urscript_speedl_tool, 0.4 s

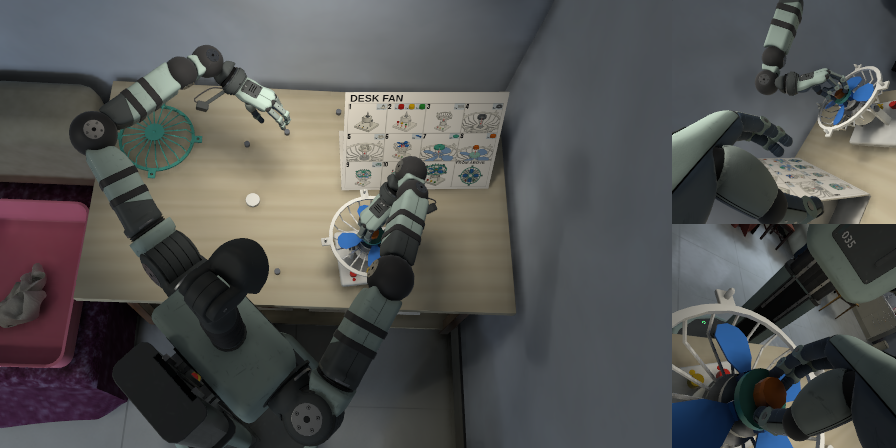R 163 1398 531, -2 100 -4, -76 -4 -65, 25, tips 12 20 105, 21 58 106, 5 57 106, -8 33 55. L -84 1267 753, 36 92 -15, -84 39 38, 53, tips 12 -6 104, 20 -72 105, 5 -72 105, -8 -34 55. Base. Camera 1580, 5 93 37, 100 -5 0

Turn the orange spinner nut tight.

speedl(in_tool([-0.001, 0.003, 0.001, -0.01, -0.07, 1.97]), a=5) # right
rq_move(237) # right
set_thumb([0.006, 0.053, -0.015]) # right
set_index([-0.005, -0.031, -0.008]) # right
set_middle([0.000, -0.015, -0.009]) # right
set_ring([0.000, 0.000, -0.004]) # right
speedl(in_tool([-0.001, -0.001, 0.001, 0.00, 0.00, 0.00]), a=5) # left
rq_move(88) # left
set_thumb([0.000, 0.000, 0.000]) # left
set_index([0.000, 0.000, 0.000]) # left
set_middle([0.000, 0.000, 0.000]) # left
set_ring([0.000, 0.000, 0.000]) # left
set_base([0.000, 0.000, 0.000])
